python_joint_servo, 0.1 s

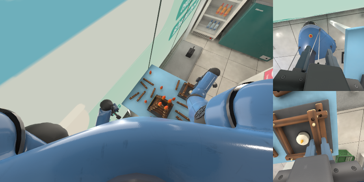R joints 49 31 61 0 -92 -99, 430 -620 77, 0 0 -100, 76 -65 0, 17. L joints -17 -26 128 0 -102 47, 265 161 84, 0 0 -100, 50 -86 0, 42. Torso joints 756. Base. Camera 90 -7 860, 41 -5 -91, -11 -99 0
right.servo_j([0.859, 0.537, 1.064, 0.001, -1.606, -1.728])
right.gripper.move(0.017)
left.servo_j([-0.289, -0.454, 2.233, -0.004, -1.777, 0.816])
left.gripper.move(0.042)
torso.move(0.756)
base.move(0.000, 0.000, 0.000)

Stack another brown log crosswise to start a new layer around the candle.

right.servo_j([0.857, 0.562, 1.007, 0.001, -1.570, -1.727])
right.gripper.move(0.000)
left.servo_j([-0.288, -0.456, 2.234, -0.004, -1.776, 0.814])
